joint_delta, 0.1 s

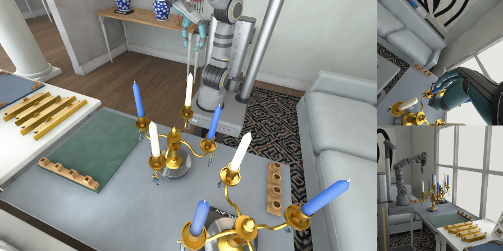R joints 12 -15 -20 86 36 114 -93, 282 -53 456, 3 2 -100, 26 97 3, 30, tips 12 18 105, 20 60 106, 5 60 105. Torso joints 494. Base. Camera 812 114 656, -69 -20 -70, -34 94 7

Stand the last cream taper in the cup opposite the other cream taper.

done
